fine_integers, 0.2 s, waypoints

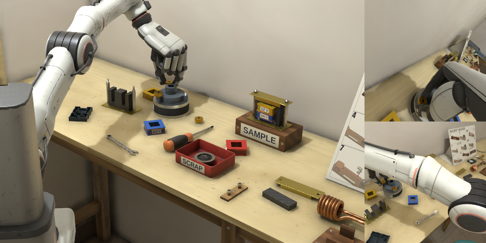R 714 -376 87, 2 0 -100, -46 -89 -1, 9, tips 21 45 177, 22 86 178, 10 63 89, -15 60 80, -31 60 72. Base. Camera -1066 -263 799, 90 -8 -43, -8 -100 1
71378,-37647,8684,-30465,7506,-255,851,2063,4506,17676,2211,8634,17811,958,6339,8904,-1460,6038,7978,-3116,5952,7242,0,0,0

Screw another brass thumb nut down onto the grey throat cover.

71276,-37662,8665,-30462,7478,-147,0,2269,5801,17310,2382,7451,17462,952,6327,8901,-1482,6048,7981,-3037,5912,7272,9,-8,-3
